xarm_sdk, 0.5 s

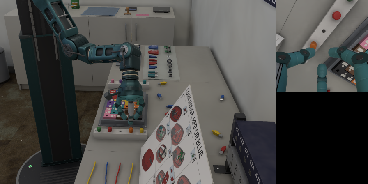R 481 299 75, -1 -1 -100, -98 17 1, 30, tips 0 -23 152, 20 12 152, -21 12 153. Base. Camera 1399 95 687, -85 22 -47, 24 97 0
arm.set_servo_cartesian([480.9, 299.1, 75.1, 179.7, -0.5, -100.0])
arm.set_gripper_position(174)
arm.move_thumb(0.0, -23.4, 152.2)
arm.move_index(19.9, 11.5, 152.3)
arm.move_middle(-20.7, 11.9, 152.6)
base.move(0.0, 0.0, 0.0)

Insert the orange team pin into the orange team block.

arm.set_servo_cartesian([502.3, 295.5, 63.4, 180.0, -0.2, -100.5])
arm.set_gripper_position(176)
arm.move_thumb(0.0, -23.5, 152.2)
arm.move_index(20.1, 11.6, 152.3)
arm.move_middle(-21.2, 12.2, 152.4)
